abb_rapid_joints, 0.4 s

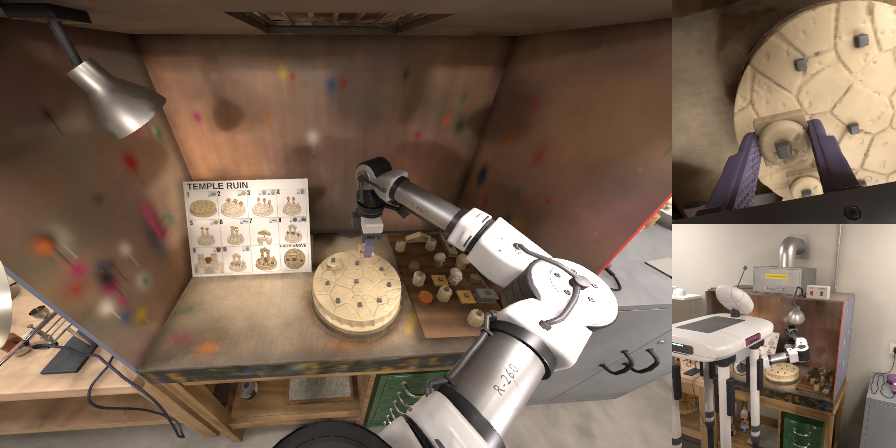R joints 64 99 -81 101 -79 98 -52, 728 -109 1000, -1 -1 -100, -100 -1 1, 39. Torso joints 627. Base. Head -2 36. Camera 257 -3 1434, 80 -3 -59, -4 -100 0
MoveAbsJ [63.6,99.4,-80.8,100.7,-79.1,97.7,-52.0], vmax, fine, tool0;
g_MoveTo 39.3;
Set_torso [626.9];
Set_base [0.0,0.0,0.0];
Set_head [-2.2,36.5];

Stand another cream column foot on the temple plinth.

MoveAbsJ [63.3,99.3,-80.6,101.4,-78.4,97.8,-51.2], vmax, fine, tool0;
g_MoveTo 0.0;
